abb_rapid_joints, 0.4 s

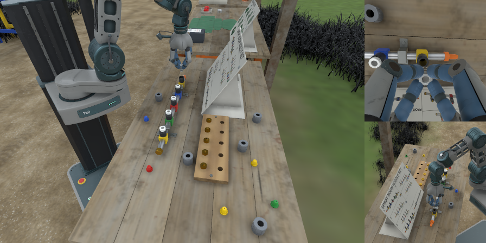R joints -49 -33 7 116 -8 53 -2, 184 464 144, -8 6 -100, -1 100 6, 16, tips 0 -17 157, 17 0 157, 0 19 157, -18 0 156. Torso joints 586. Base. Camera 943 -108 588, -61 46 -65, 61 79 -2
MoveAbsJ [-48.6,-33.4,7.3,116.4,-8.3,53.5,-2.1], vmax, fine, tool0;
g_MoveTo 16.1;
Set_thumb [0.0,-16.5,157.1];
Set_index [16.9,0.0,157.2];
Set_middle [0.0,18.6,156.9];
Set_ring [-18.2,0.0,156.5];
Set_torso [585.7];
Set_base [0.0,0.0,0.0];

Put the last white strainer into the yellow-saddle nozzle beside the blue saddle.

MoveAbsJ [-49.8,-34.3,12.1,117.7,-4.4,49.3,-3.4], vmax, fine, tool0;
g_MoveTo 1.5;
Set_thumb [0.0,-7.5,153.0];
Set_index [2.0,0.0,149.3];
Set_middle [0.0,4.8,150.0];
Set_ring [-4.4,0.0,149.5];
